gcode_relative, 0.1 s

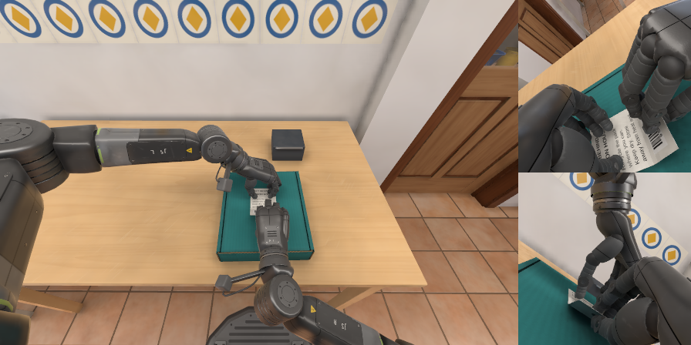R 379 -11 89, 73 2 -68, 68 3 73, 0, tips 16 39 124, 21 51 125, 4 51 125, -12 47 121, -28 49 109. L 441 -10 87, 0 -3 -100, -13 99 -3, 30, tips 15 -25 125, 21 -69 125, 4 -70 126, -13 -70 122, -27 -72 109. Base. Head 0 46. Camera 94 0 573, 66 0 -75, 0 -100 0

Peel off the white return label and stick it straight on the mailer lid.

T2 G91 G1 X0.0 Y0.0 Z0.0 A0.0 B0.0 C0.0 S30.2
